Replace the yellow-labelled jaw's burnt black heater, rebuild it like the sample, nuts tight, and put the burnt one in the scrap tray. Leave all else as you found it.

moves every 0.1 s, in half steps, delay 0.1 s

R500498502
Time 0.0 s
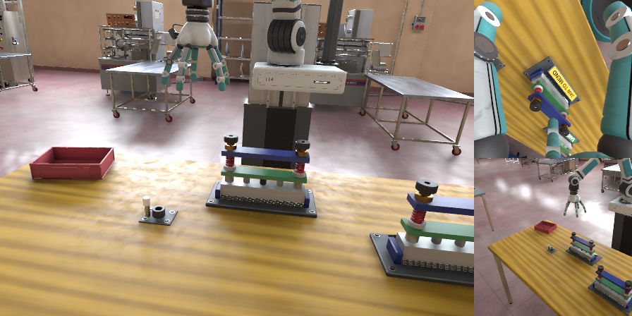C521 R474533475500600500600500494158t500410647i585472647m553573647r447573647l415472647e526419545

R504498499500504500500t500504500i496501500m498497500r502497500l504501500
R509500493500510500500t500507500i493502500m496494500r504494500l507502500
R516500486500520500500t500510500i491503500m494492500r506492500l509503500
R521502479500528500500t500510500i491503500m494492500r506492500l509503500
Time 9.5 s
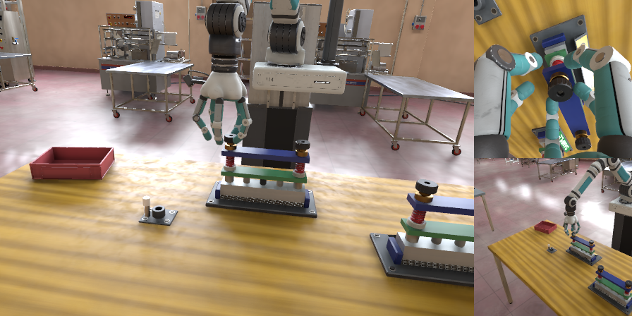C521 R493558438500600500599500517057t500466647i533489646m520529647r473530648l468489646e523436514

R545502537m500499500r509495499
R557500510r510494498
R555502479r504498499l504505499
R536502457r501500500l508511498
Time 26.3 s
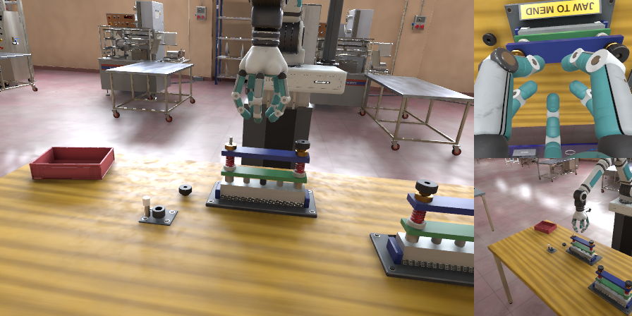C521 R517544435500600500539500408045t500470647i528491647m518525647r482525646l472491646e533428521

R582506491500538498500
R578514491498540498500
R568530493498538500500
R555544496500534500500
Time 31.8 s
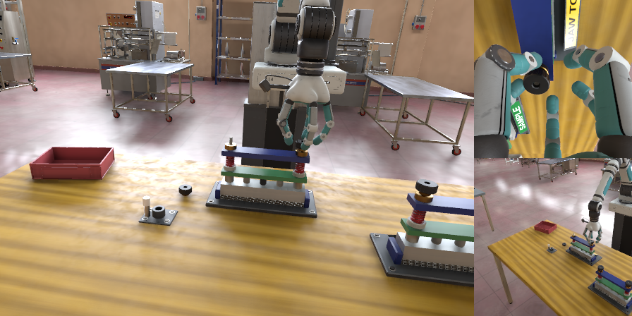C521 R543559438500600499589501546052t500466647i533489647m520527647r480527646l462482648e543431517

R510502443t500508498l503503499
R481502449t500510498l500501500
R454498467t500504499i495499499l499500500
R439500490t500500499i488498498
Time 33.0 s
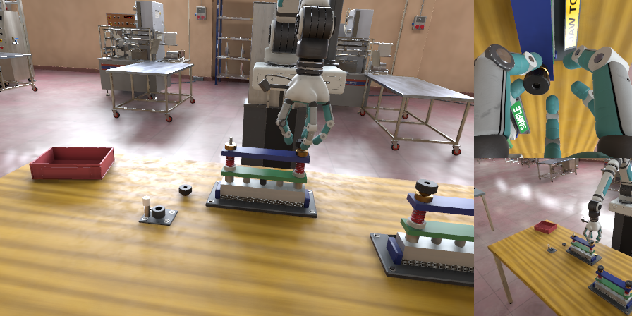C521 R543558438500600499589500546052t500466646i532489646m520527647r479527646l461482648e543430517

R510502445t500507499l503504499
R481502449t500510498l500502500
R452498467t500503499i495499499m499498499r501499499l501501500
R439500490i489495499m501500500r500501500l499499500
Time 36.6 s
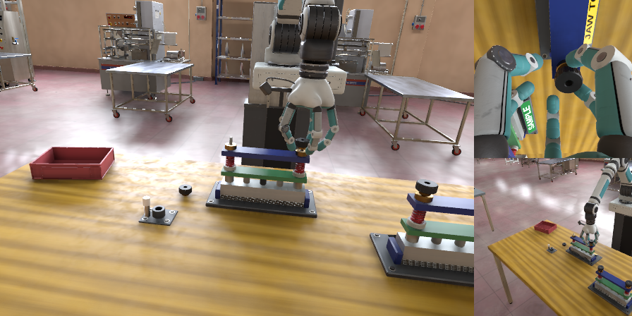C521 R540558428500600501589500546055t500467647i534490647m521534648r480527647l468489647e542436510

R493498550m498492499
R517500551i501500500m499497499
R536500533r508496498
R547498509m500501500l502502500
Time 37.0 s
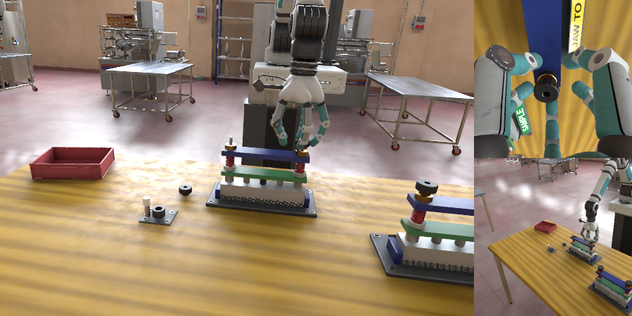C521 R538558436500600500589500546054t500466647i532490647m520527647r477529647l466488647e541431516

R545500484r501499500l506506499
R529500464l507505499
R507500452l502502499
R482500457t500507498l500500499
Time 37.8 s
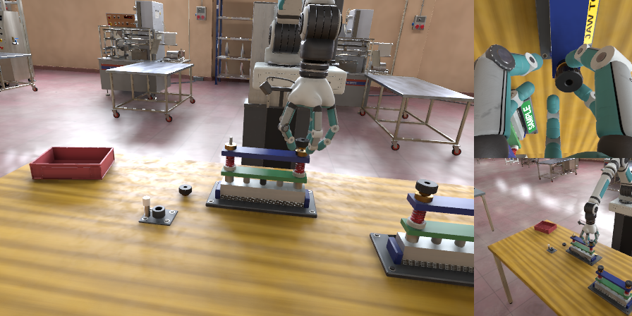C521 R540558428500600501589500546055t500467646i534490647m521534648r480527647l468490646e542436510

R493498550t500499500m498493499
R517500549i501500500m499497499
R536500531m499500500r507496498
R547500509m500501500
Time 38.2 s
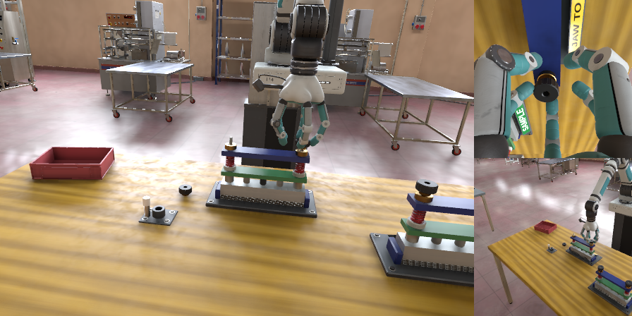C521 R538558436500600500589500546054t500466647i532490647m520527647r478529647l466488647e541431516

R544500486r501499500l505505499
R527498467l506504499
R495500475t500506499r499500500l502501499
R467500493t500507498
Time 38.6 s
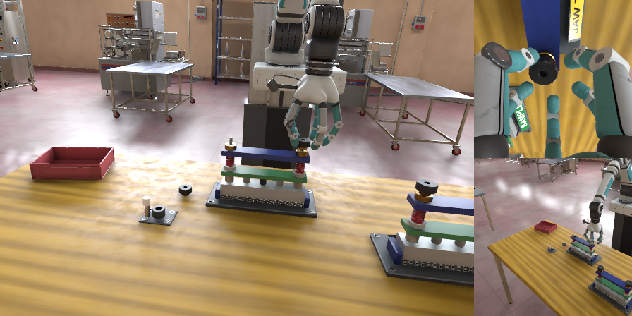C521 R546558433499600500589501546056t500461648i533490647m520528647r481527647l467490647e544432514

R467498502l499499500
R486496502t500501500
Rt500499500
hold
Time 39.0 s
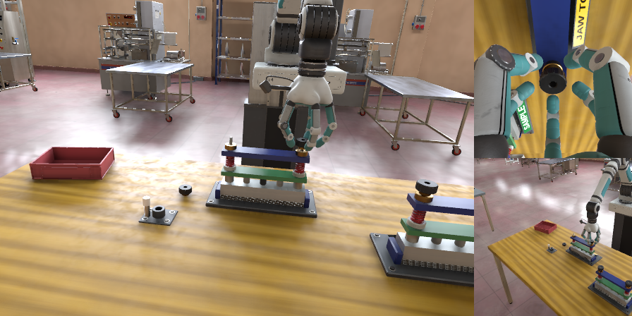C521 R541558432500600500589500546051t500467646i533490647m520528647r480527646l468490646e543433513

Rt500501500i498501500m499499500r501499500l501500500
R498498502500496500500t500504500i495502500m497496500r503496500l504501500
R498498502500494500500
Rt500504500i495501500m497496500r503496500l504501500
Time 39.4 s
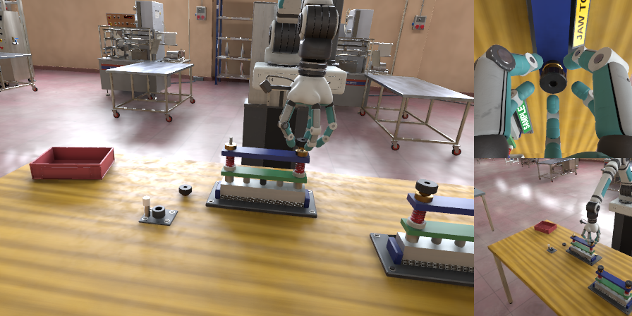C521 R541558432500600500588500547049t500468646i531490647m519527647r481526647l469490646e543433513

Rt500504500i495501500m497496500r503496500l504502500
Rt500504500i495501500m497496500r503496500l504502500
Rt500504500i495502500m497496500r503496500l504502500
Rt500504500i495502500m497496500r503496500l505501500
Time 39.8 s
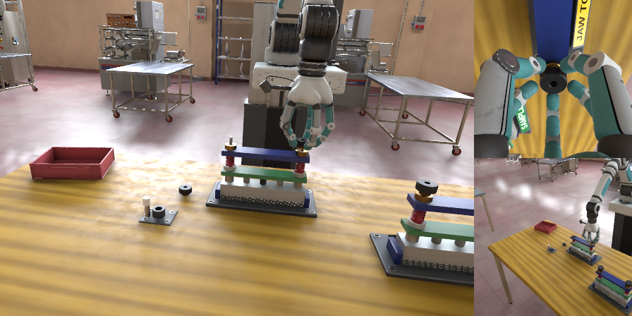C521 R541558432500600500587500549038t500473646i525492647m516522647r484521647l473492647e543433513

R500498502500492500500t500504501i495502500m497496500r503496500l505501500
R500498502500456500500t500504501i499500500m497495500r502498500l505501500
R498498502500418500500t500499500i499500499m500499499r500500499l502501500
R498498502500400500500t500505497i490503495m495493496r506493496l507503496
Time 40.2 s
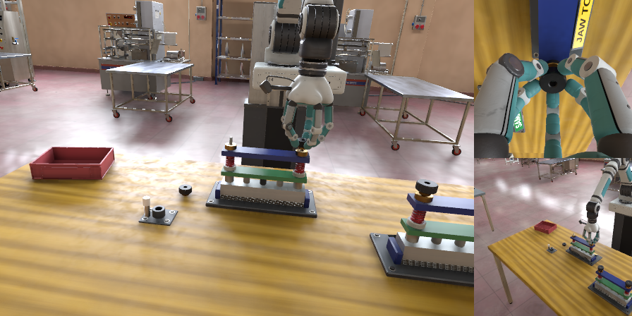C521 R542558432500600500580500560030t500477647i522493648m514519648r486519647l478493647e543433513

R498498502500398498500t500511494i482506491m490486491r511486492l515505492
R498496502500430498500t500516492i477508487m486482488r514481488l521507488
R498494502498472500500m486482487r513482488l520506488
R500492502t500513493i480507489m488484489r512484489l518506490
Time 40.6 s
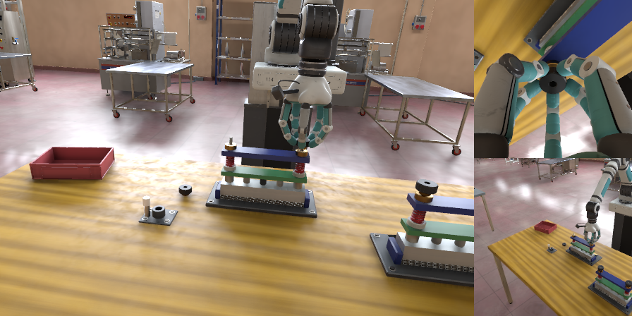C521 R541558432500600501525499597028t500478646i520493647m513517647r487518647l479493646e542433513

R499490504t500509495i485506492m491488492r510488492l514504493
hold
hold
hold
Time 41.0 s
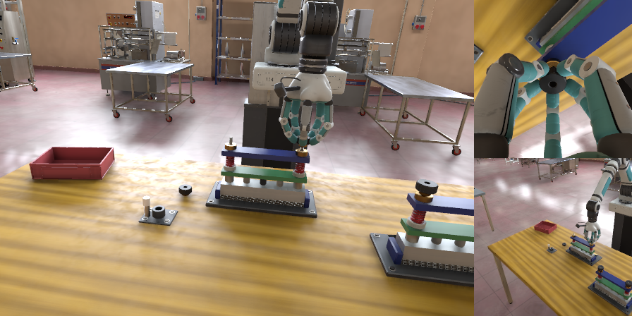C521 R542556432500600500523500597028t500478646i520493647m513517647r487518647l479493646e543432514

R498498502
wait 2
R496498501
hold
R498498502
hold
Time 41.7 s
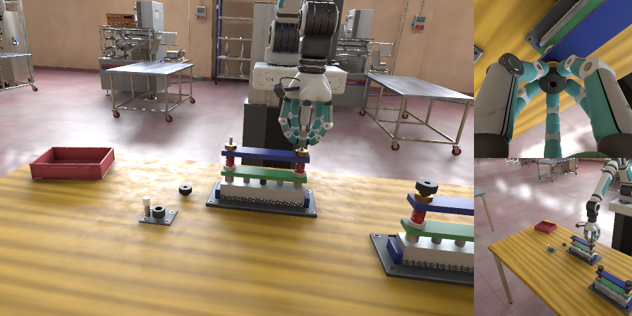C521 R541556432500600500523500597028t500478646i520493647m513518647r487518647l479493646e542432514

hold
R498490502
R498482502
R498476502
R500476502
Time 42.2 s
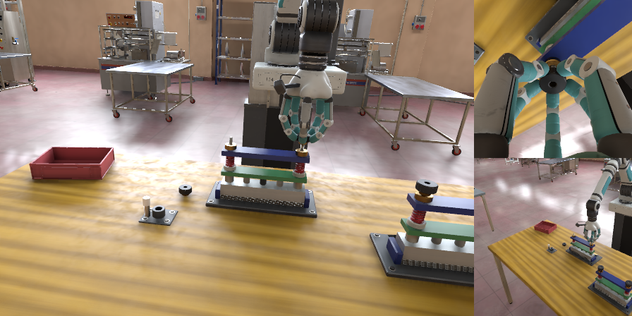C521 R541554432500600500523500597028t500478646i520493647m513518647r487518647l479493646e542432515

R505474505500504500500
R515472506500510500500
R541486512500520500500
R568508518500528500500
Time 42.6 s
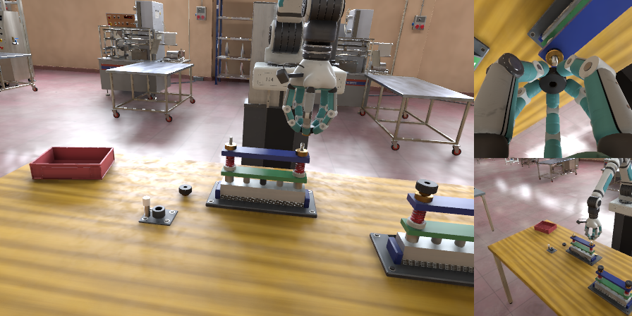C521 R544549433500600500529500596028t500478646i520493647m513518647r487518647l479493646e543430518

R584534522500532500500
R588554520500534498500m490488492l514505492
R582568519500536498500t500511495i483506491m489486491r512486491l516506491
R574578520500538500500t500510495i484506491m490487491r511487491l515505491
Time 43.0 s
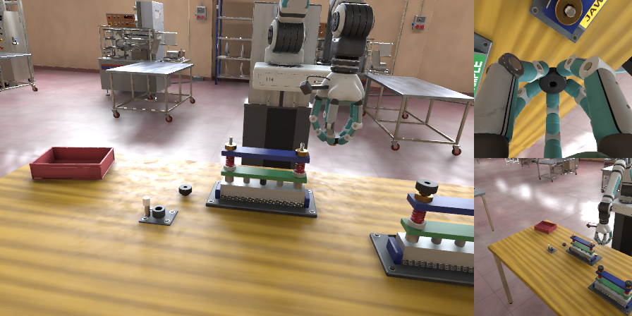C521 R562558437500600500551500586028t500478646i520493647m513518647r487518647l479493646e550431517

R564584517500538500500t500512494i482507490m489485490r512485490l517506490
R555592514500536498500t500513493i480507488m487484488r513483488l519506489
R539598511498536498500t500514493i479508488m487483488r514483488
R523598509498536500500
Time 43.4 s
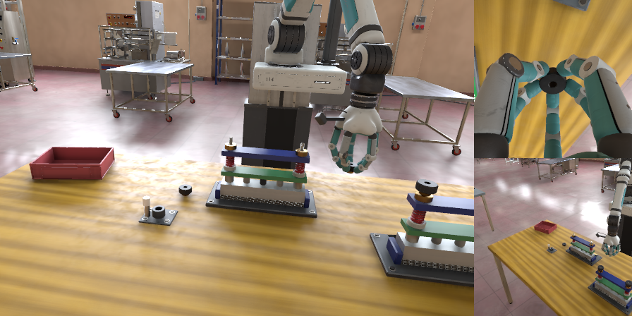C521 R576578440500600501573500568027t500478646i520493647m513517646r487517646l479493646e558439508

R511580506500524500500l520507488
R502558502
R498536502t500512494i481507490m488484490r513484489l518506490
R498524502t500509496i485506493m490488493r510488492l514505493
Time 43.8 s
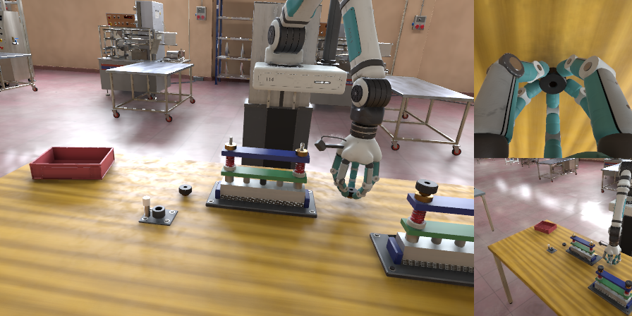C521 R578594441499600501582500557027t500478646i520493647m513517646r487517646l479493646e562449500

R498512502m490488492
Ri485506492
R498496502498500500500
hold
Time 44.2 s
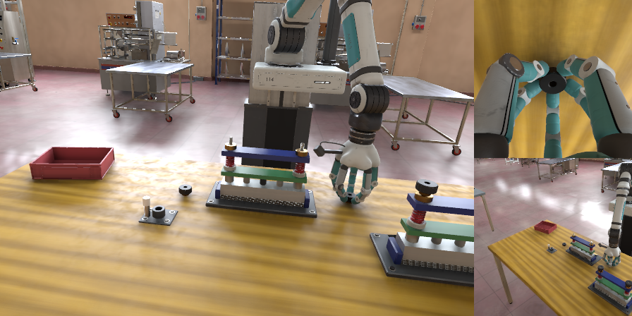C521 R578597441500600501582500557028t500478646i521493647m513518647r487518647l479493646e562452498

R500498502
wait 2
Rt500508496i495503498m491489493r509489493l504502498
Rt500493503i506499503m501502501r500502501l493498503
Rt500468507i548485505m517524506r483524506l462488507
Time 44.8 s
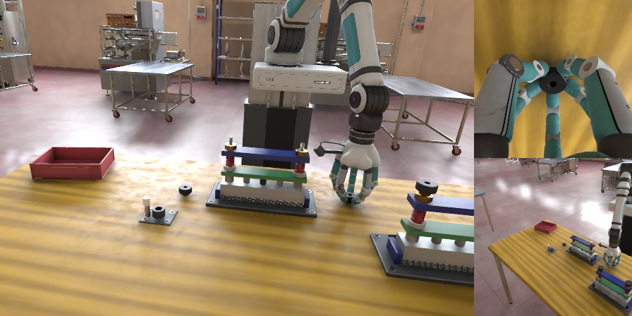C521 R578597441500600500582500557028t500478646i521493647m513518647r487518647l479493646e562452499

Rt500445504i580474490m531543504r470543504l428477496
Rt500449499i573476484m534547499r466547499l427476486
Rt500467495l451484482
Rt500482495i517494489m514519494r486519494l477492486
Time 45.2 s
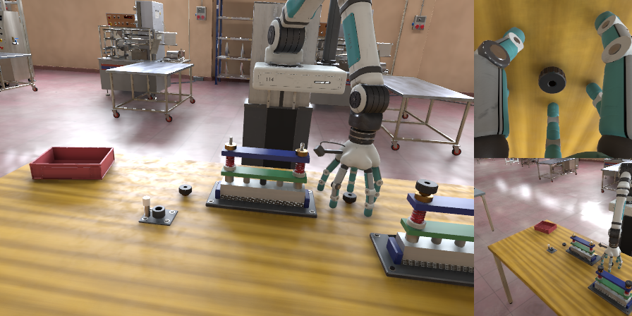C521 R578597441500600500582500557121t500428652i589471646m539554653r461554652l417473648e562452499

Rt500491497i511496491l489496492
Rt500495498i509497492l490497491
hold
R498486502t500505500m499498500r501498500
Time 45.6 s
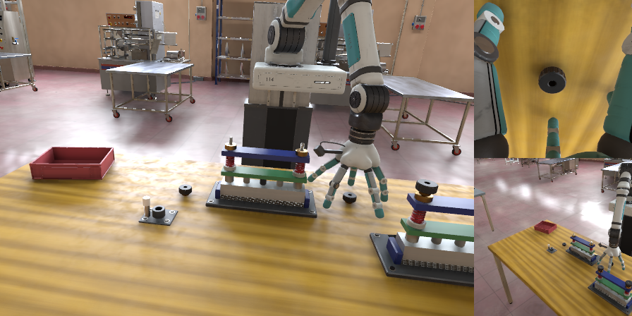C521 R578597441500600500582500557158t500411647i609464632m552572647r448572647l391464633e562451499

R498460502t500509500m496495500r504495500
R498442502500506500500t500512500m495493500r505492500
R498442502500520500500t500510500m494492500r506492500
R496450501500532500500t500507500m494492500r506492500
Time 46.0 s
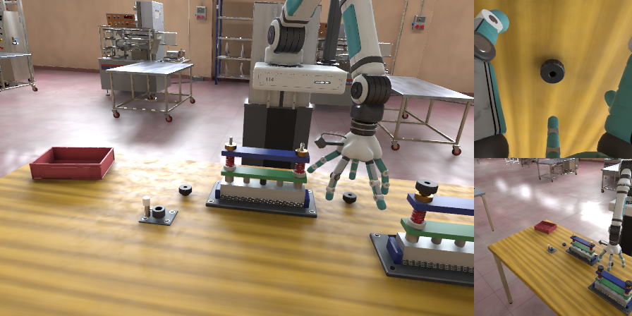C521 R578590441500600500583500556149t500419647i612463629m549567647r451567647l391465633e562447502

R492452501500538498500t500505500m494491500r506492500
R488452500500538498500t500504499m494491499r506491499
R484454500500538500500t500505499m494491499r506491499
R482456501500538500500t500506500m494492500r506491500
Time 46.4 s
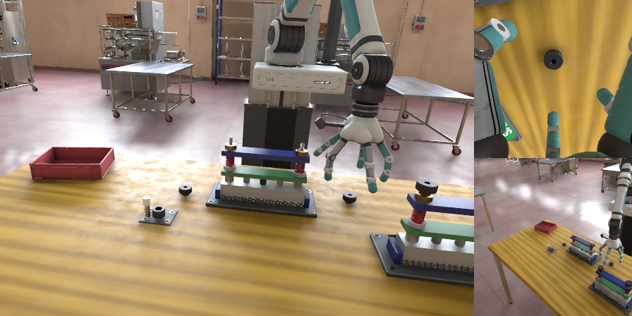C521 R577579440500600500595500532126t500428647i612463629m541557647r459557647l391465633e559441507

R478456501500538500500t500507500m494492500r507491500
R474456498500538500500t500508500m493491500r507491500
R472460498502536500500t500508500m493490500r507491500
R470462500502536500500t500508500m493490500r507491500
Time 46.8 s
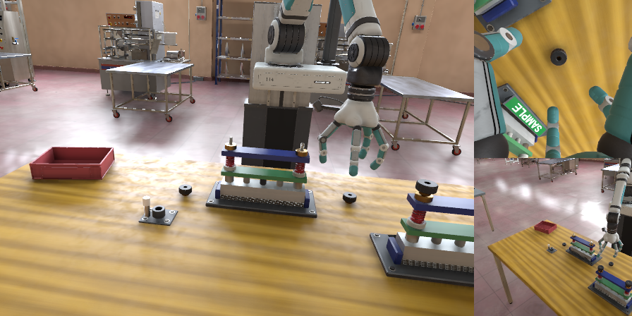C521 R572570440500600499600500504103t500436647i612463629m534547646r467546646l391465633e556436511

R468464500500538500500t500508500m493490500r507490500
R464466499500538500500t500508500m493491500r507490500
R462468499500538500500t500509500m493491500r506491500
R460470497500538500500t500510500m497496500r503496500
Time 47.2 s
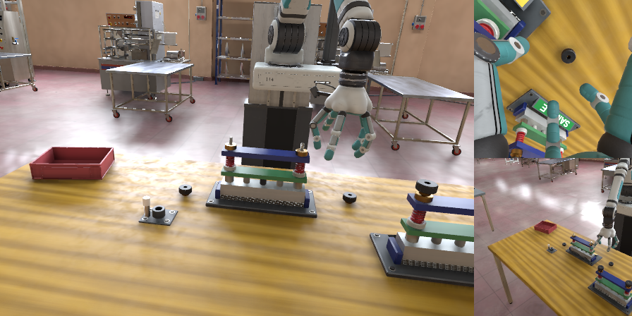C521 R566563439500600500597500475078t500446647i612463629m526535647r475535646l391465633e552432515

R460474497500536500500t500511500m497496500r502497500
R458474498500536500500t500511500
R458476498500538500500t500502499m498497499r502497499
R456478498500538500500t500501500m500499500r501500500
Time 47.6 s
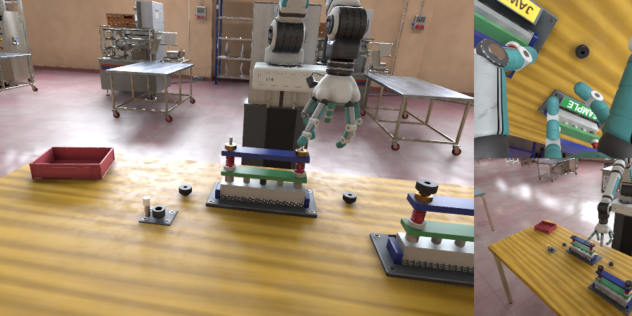C521 R557557438500600500586500449060t500459647i612463629m521529647r478530646l391465633e549430517

R456480498500538502500t500503500r501500500
R454484498500538502500t500504499i500500501m498498499r501498499l496499496
R454486498500538500500t500501500m500501500r499500500
R452486497500538500500t500502500m500501500
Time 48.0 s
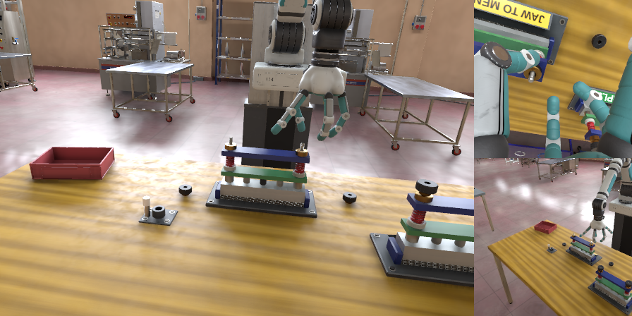C521 R548553437500600500568500426056t500463646i613463629m521528646r480529646l391465633e545429519

R452488497500536500500t500504499i499501501m498497499r502498499l497499497
R452490497500536500500t500500501i500500499m500500501r500501501l496498496
R452494497500538500500t500501500i500500499m500499500r501500500
R454496498500538500500t500499501i501499499m501502501r499501501
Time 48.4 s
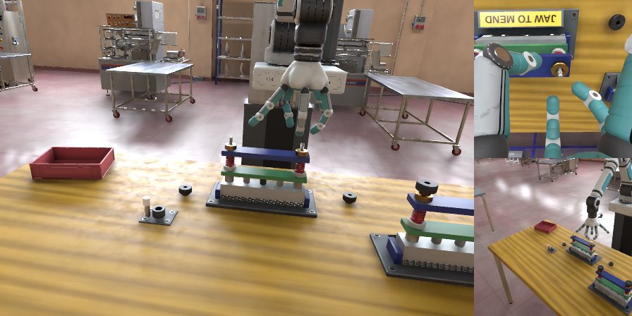C521 R538551436500600500544500410052t500465646i612464630m520527646r480528646l392465633e541429519

R452500497500538500500i501500500
R452502497500538500500l496499496
R454506498500538500500
R458514498500536502500
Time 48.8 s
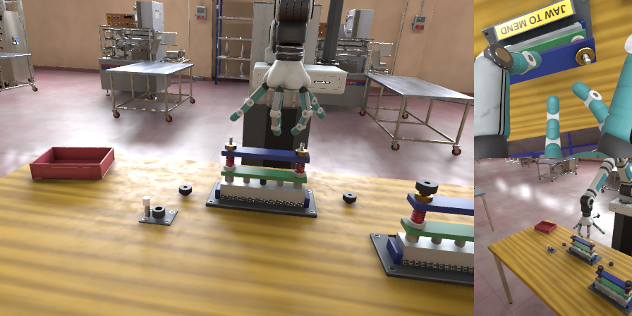C521 R528551435500600500516500401055t500464647i613463629m520529647r479529647l390464632e537430518

R466524499500536502500l497499497
R476538499498532500500
R488554498498516500500
R496560501l496499496
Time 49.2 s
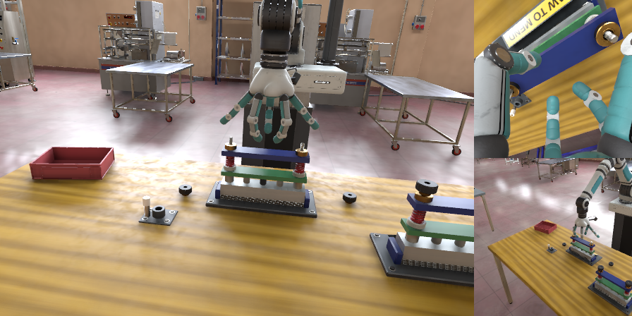C521 R520556434500600500490500401055t500464647i613464629m520529647r479529647l390464632e534433515

R500544502
R499524504
R499510504500500500500
Rl497499497
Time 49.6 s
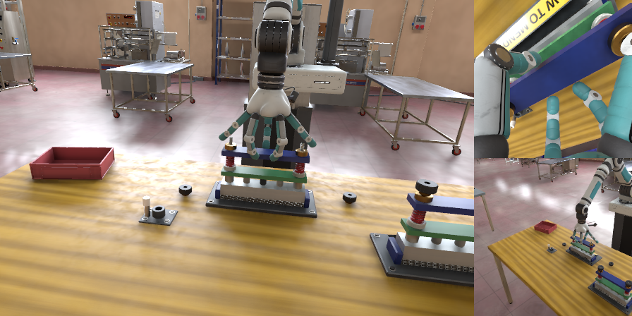C521 R520566434500600500488500401055t500464647i613464629m520529647r479529647l389464631e533437510

hold
hold
Rt500503500m498497500r502498500l499499498
R500500502t500505500m497496500r503496500
Rt500505500m497495500r503496500
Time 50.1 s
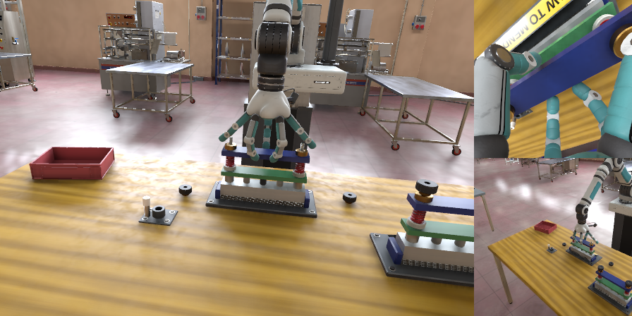C521 R520567434500600500488500401052t500466647i613464629m520528647r480528647l389464631e533437510

Rt500505500m497495500r503496500
Rt500505500m497495500r503496500
Rt500500499m500500499r501498500l496499496
Rt500509496i499500501m495493496r504494497l497499497
Rt500517492i496501503m491487493r508488494l500501500
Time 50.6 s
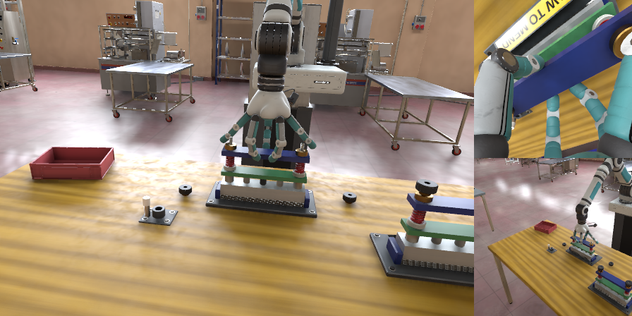C521 R520567434500600500488500401045t500469647i613464630m518525647r482525647l391464633e533437510

Rt500523489i493502506m488483491r511484491l503501502
Rl505502504
Ri494502505m490483491l504501503
Ri494502505
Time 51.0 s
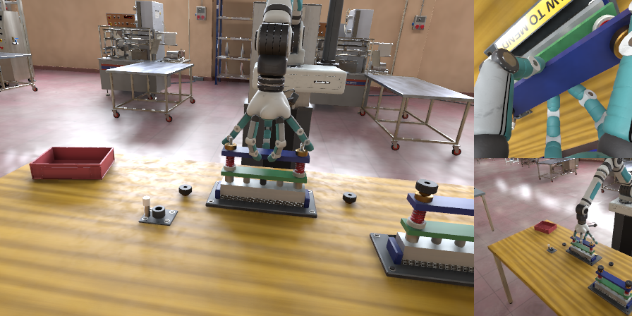C521 R520567434500600500488500401041t500472646i606466635m515524646r484524646l399467639e533437510

Ri494502505l501500500
R498496502i494502504
R498486502i498501502m491483491r509484491
R500476502
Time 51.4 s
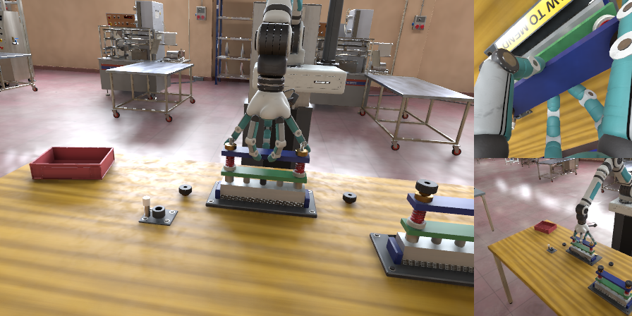C521 R520567434500600500488500401041t500472646i599468641m516523646r484524646l404468642e533437510

R500464502i498500501
R500458502
R500452502
R498452502i498501501
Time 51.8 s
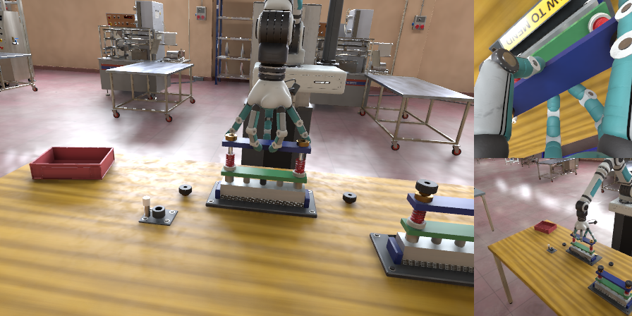C521 R520560434500600500488500401041t500471646i597468641m516523646r484523646l405469643e534434513

R498460502
R500468500i497501501
R503468494
R506470483i496502502m492483492
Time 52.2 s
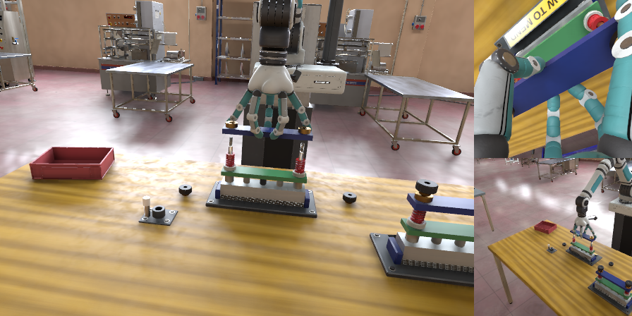C521 R520553434500600500488500401041t500471646i595469642m516523646r484523646l405468643e534432516

R516488456i495502503r508484492
R526514431
R531540420
R531558420
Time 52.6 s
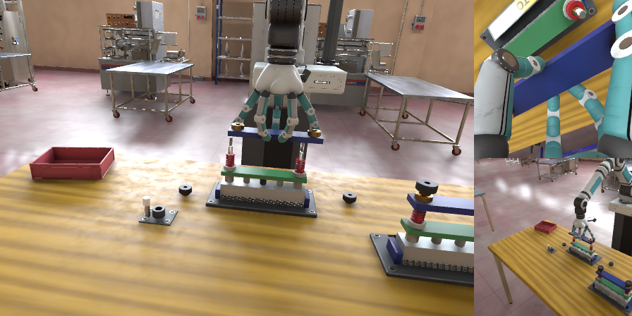C521 R524553422500600501488501401041t500471646i593469644m516523646r484523646l405468643e535436511

R528570427
R523578435
R520588444
R516594454m492482491r508483491
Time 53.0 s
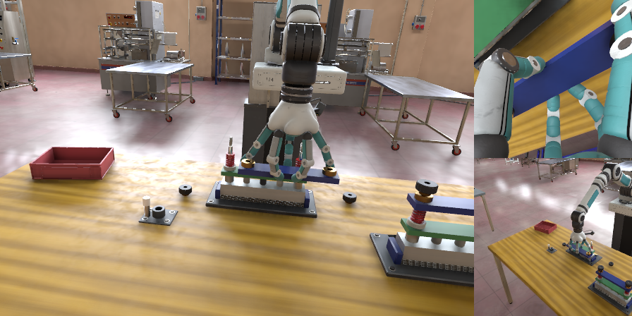C521 R531570406500600501488501401041t500471646i592469644m516523646r484523646l405468643e537453495

R512598469
R507594481
R503576492
R500552500
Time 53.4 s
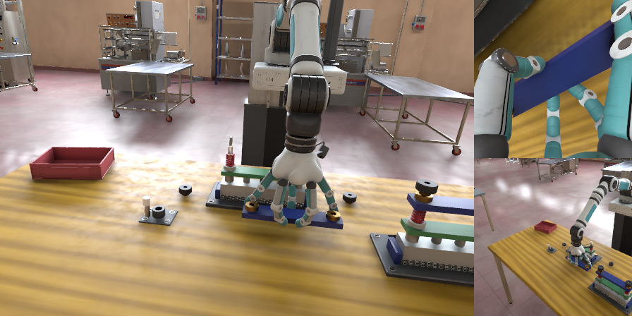C521 R533591400500600501488501401041t500471646i592469644m516523646r484523646l405468643e538471486

R497530504
R497518504
R498508502
Rm493481491
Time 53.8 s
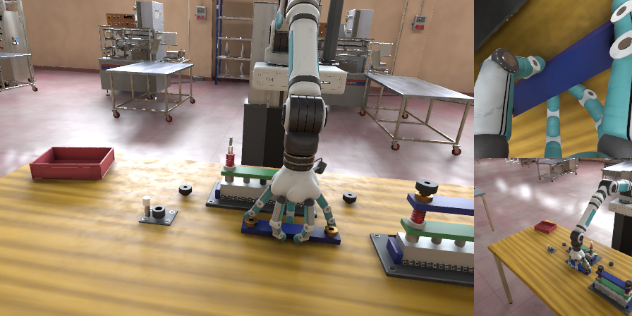C521 R533599400500600500488500401041t500471646i592469644m516523646r484523646l405468643e538477484

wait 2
R498500502t500511495i499501500m497490496r504491496l500501500
R498502502t500501500i500501500m499500500r500499500l499500500
Rt500499500i500501500m500501500r500501500
R499502504i500500501m500501500r500501500l499500499
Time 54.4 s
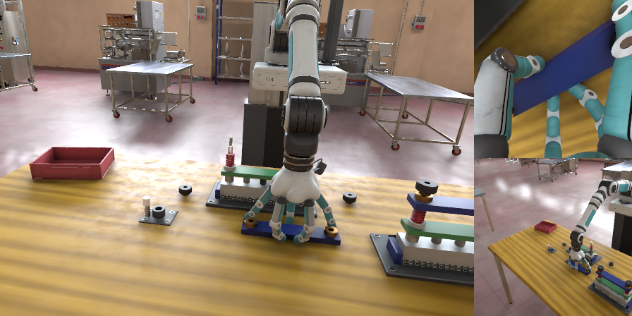C521 R533599400500600500488500401043t500470647i593469643m516524646r483524646l405468643e538478484

Rt500499500m501500500r499500500l501501501
Rt500499500i501500500m501501500r499501500l499500500
Rt500494500i504499497m504504500r496504500l498500499
R499498504t500493500i511497492m506505500r495505500l491498494
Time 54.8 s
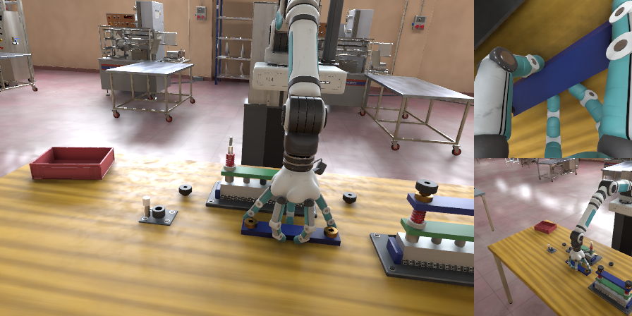C521 R533599400500600500488500401045t500469646i593469644m516525646r483525646l404468643e538478484

R499488504t500493500i513497491m506505500r495505500l487496490
R497476504t500497500i513497491l490497492
R497460504t500501500i510497492m500501500r500500501
R497444504m499499500r501499500l490497492
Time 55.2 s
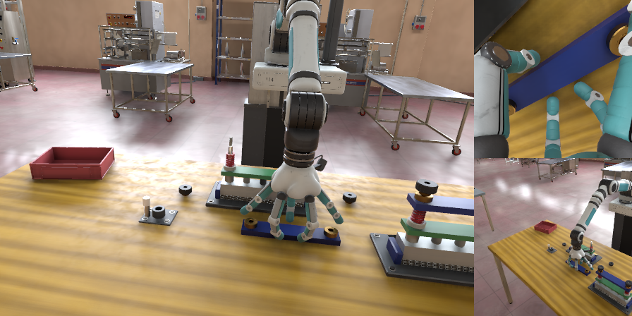C521 R533596400500600500488500401059t500462646i608465634m522530646r478530646l397466637e538476484

R493422509i503499497r501499500
R483406520i504499496
R469402536i504499496l496499496
R457410547l497499497
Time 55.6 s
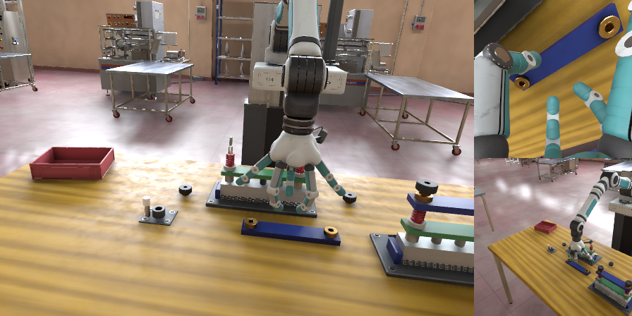C521 R531578403500600500488500401056t500464646i610464632m521529646r479529646l389464631e538464489

R448420555i503499498
R443428563
R438436568
R436444572
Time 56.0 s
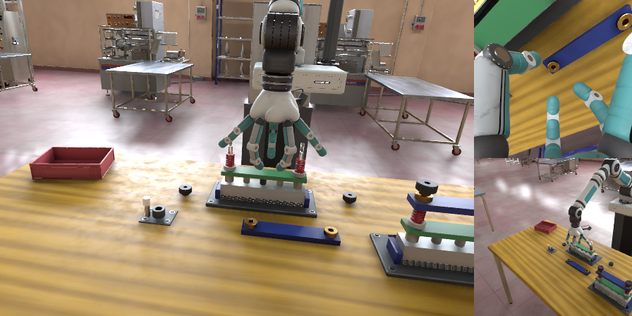C521 R520562415500600500488500401056t500464646i611464630m521529646r479529646l389464630e533447500

R433454576
R431466577i501500499
R433492574
R443522563
